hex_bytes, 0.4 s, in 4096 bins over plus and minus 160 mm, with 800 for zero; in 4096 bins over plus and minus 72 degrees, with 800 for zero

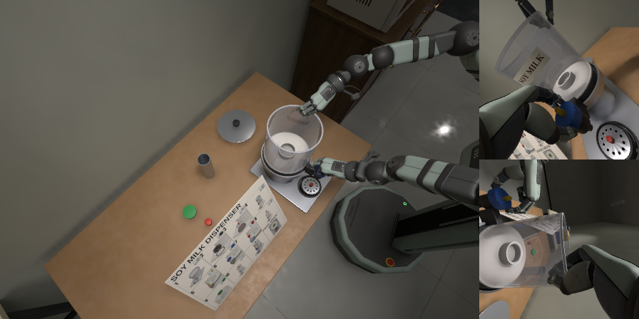R 201 706 487, -56 82 5, -49 -28 -83, 0, tips 12 30 104, 17 39 104, 3 42 103, -11 47 102. L 269 820 321, -17 98 10, 89 20 -41, 40, tips 12 -11 104, 21 -64 105, 5 -62 106, -8 -36 47. Base. Camera 1030, -2 91 41, 100 3 0

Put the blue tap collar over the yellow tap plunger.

7FE7FB800800800800FFF8008008008008008008008008008008008008297FD7FF80084394FB0080F7F87FE7F180B7FD800800800800800800800800800
